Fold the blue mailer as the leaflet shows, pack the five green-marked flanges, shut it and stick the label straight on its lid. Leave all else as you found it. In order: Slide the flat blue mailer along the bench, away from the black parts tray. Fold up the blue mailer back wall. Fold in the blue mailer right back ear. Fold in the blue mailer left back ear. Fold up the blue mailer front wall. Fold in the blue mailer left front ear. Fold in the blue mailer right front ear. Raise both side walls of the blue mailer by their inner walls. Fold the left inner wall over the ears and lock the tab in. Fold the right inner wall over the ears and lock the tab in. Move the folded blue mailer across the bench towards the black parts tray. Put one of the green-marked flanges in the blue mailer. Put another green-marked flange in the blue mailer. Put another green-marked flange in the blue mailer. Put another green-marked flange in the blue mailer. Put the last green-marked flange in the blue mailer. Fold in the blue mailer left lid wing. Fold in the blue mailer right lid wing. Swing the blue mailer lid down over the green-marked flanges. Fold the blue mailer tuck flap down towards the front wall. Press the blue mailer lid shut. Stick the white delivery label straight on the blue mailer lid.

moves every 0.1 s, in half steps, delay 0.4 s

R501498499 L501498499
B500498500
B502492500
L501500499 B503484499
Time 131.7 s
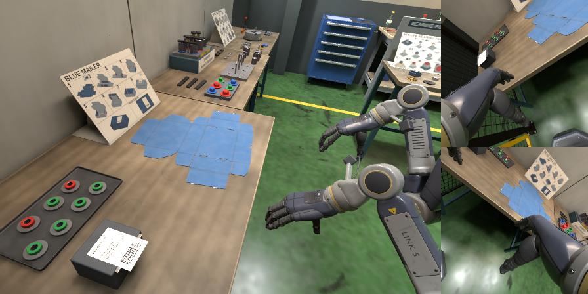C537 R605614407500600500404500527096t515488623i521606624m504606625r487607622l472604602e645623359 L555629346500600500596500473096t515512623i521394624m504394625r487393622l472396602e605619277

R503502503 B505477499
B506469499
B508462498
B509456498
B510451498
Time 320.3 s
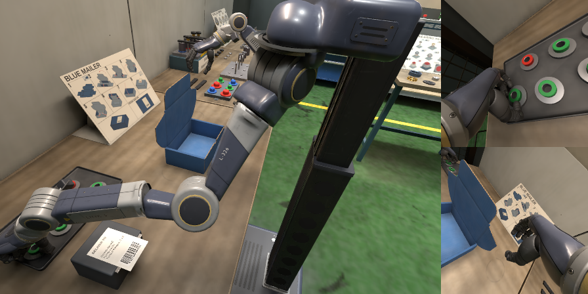C537 R483590501482598496404481479042t515518624i521575625m504576626r488576622l472578609e573597513 L391656336500600500600500494021t517478606i517429607m506456569r490459562l479460556e494597333

L550444536500526500500t500499501i500501501m500500506r500501505l500501504
L541466530500522500500t501498501i500503502
L519488512t501498502l501501504
Lt500496501i500504501
Lt500496500i501505500
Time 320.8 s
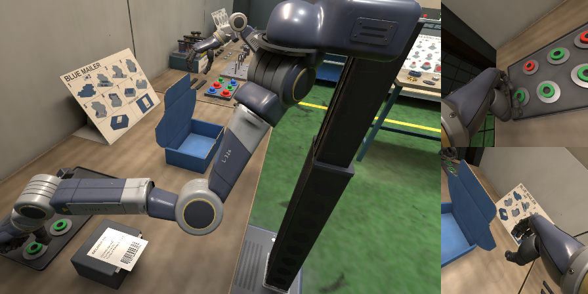C537 R483590501482598496404481479042t515518624i521575625m504576626r488576622l472578609e573597513 L393646338500600500599500489012t517473605i518436606m506456568r490458560l478460555e497598332

L501498499500500500500t500496500i501505500
Li501506500
L503498500t500497500i500505500
Lt500502500i499498500
L500500500t499511499i498485499
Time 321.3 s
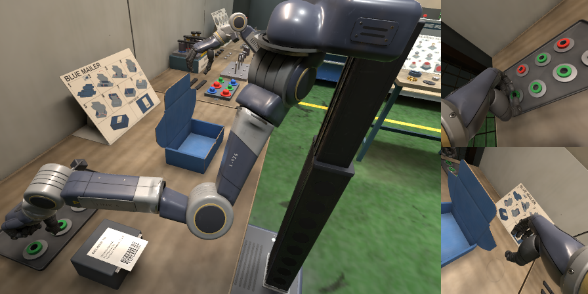C537 R483590501482598496404481479042t515518624i521575625m504576626r488576622l472578609e573597513 L399642342500600500598500480005t517468607i518440608m506456574r490460566l479461559e501600332

L497500497500498500500t499515500i498480499
L493498493500494500500t499512501
L491498490500494500500t499507500
L491502490500494500500
L489504488500492500500
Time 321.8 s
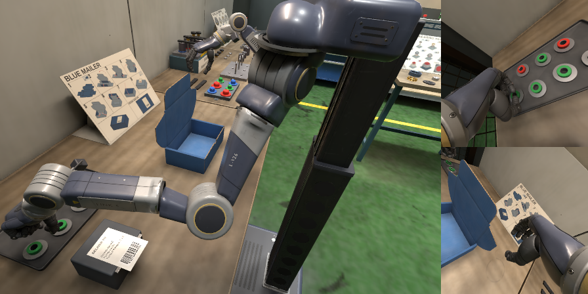C537 R483590501482598496404481479042t515518624i521575625m504576626r488576622l472578609e573597513 L398642342500600500598500480011t517472606i518436608m506456574r490460566l479461559e500600332

L488506490500490500500t500501500
L489508488500492500500
L489508488499492501500
L488506490499492501500
L492506491500494500500
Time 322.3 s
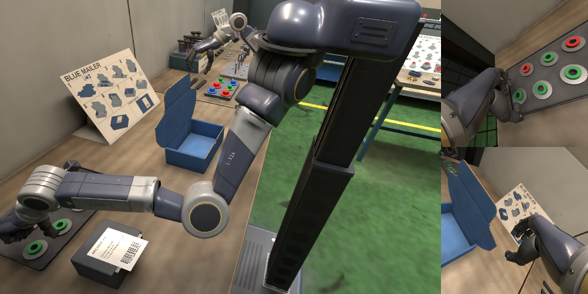C537 R483590501482598496404481479042t515518624i521575625m504576626r488576622l472578609e573597513 L396642339500600500599500485026t516481606i517425607m506456574r490460566l479461559e498599331

L495506494501496501500
L497508497
L501506499
L501502499
hold
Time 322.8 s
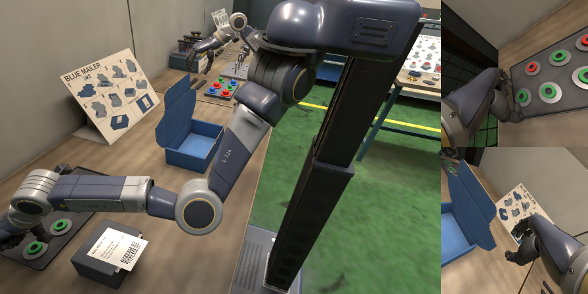C537 R483590501482598496404481479042t515518624i521575625m504576626r488576622l472578609e573597513 L392645336500600500600500493026t516482607i517425607m506456574r490460566l479461559e495597332

hold
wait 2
L503508500
L503520500
L501532501
L501538501
